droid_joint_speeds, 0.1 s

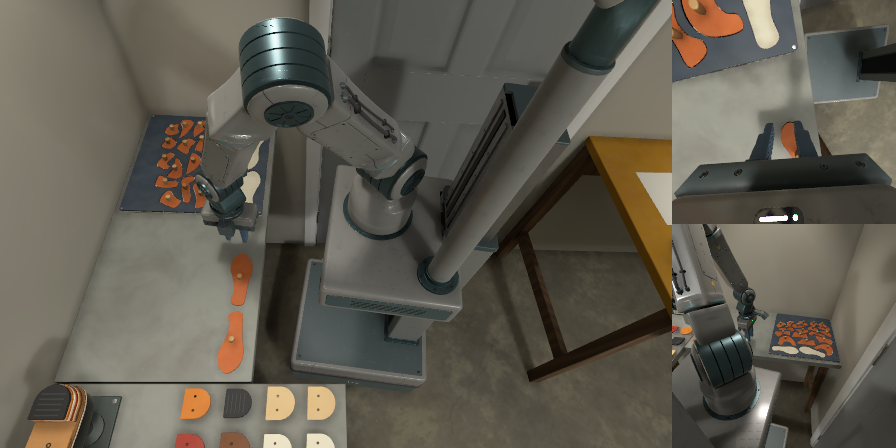R joints -48 34 -38 137 52 24 56, 385 77 867, 0 -4 -100, -100 1 0, 28. Torso joints 552. Base. Camera 159 539 1687, -1 -55 -84, -99 -11 8

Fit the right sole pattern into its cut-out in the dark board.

[-0.48, 0.05, 0.04, -0.06, 0.18, 0.05, 0.52, 0.74, -0.002, 0.000, 0.000, 0.00]
